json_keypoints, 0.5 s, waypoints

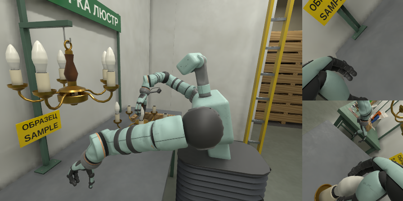R 432 42 214, 1 -1 -100, 26 97 -1, 41, tips 13 12 105, 20 66 106, 6 66 105. L 498 482 86, 0 -1 -100, -100 0 0, 45, tips 12 -10 104, 20 -68 105, 6 -68 105. Base. Camera 162 852 498, 25 -94 -24, -97 -26 2
{"right": {"points": [431.3, 44.1, 333.7, 424.1, 13.0, 214.0, 439.9, 72.0, 213.3], "thumb": [12.8, 12.4, 104.8], "index": [19.8, 66.3, 105.6], "middle": [5.7, 65.9, 105.5]}, "left": {"points": [498.1, 482.6, 206.1, 465.2, 481.9, 86.2, 530.5, 482.0, 86.0], "thumb": [12.3, -10.5, 104.3], "index": [19.9, -68.4, 105.1], "middle": [5.5, -68.2, 104.9]}, "base": [0.0, 0.0, 0.000]}

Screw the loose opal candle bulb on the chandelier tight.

{"right": {"points": [431.5, 43.0, 332.3, 444.2, 22.9, 212.3, 419.8, 63.3, 212.2], "thumb": [12.8, 18.8, 104.8], "index": [19.8, 57.9, 105.6], "middle": [5.7, 58.5, 105.5]}, "left": {"points": [497.0, 482.6, 205.7, 465.1, 482.4, 85.5, 530.4, 482.4, 85.9], "thumb": [12.5, -11.1, 104.2], "index": [19.9, -68.6, 105.1], "middle": [5.5, -67.9, 104.9]}, "base": [0.1, 0.6, 0.001]}
